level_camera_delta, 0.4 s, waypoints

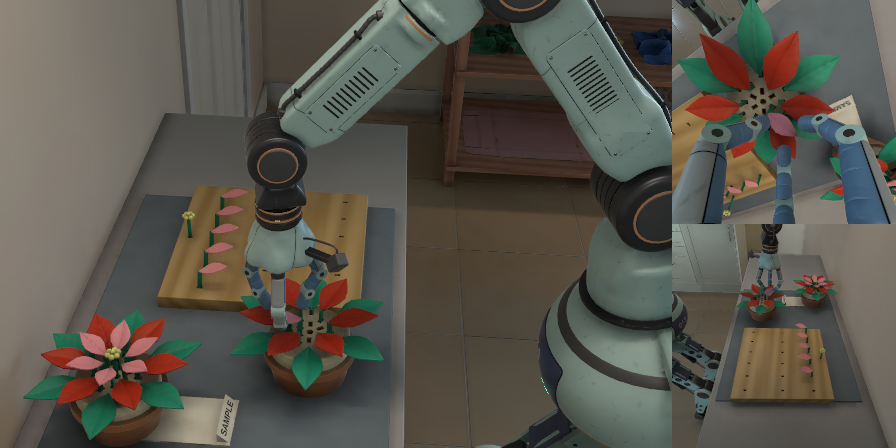R -54 826 947, 3 100 0, -89 3 -45, 37, tips 0 -27 147, 23 13 146, -23 13 147. Base. Camera 976, 1 59 81, 100 -2 0

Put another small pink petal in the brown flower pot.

R487489548500552498501i500500500m500500499 B500500500
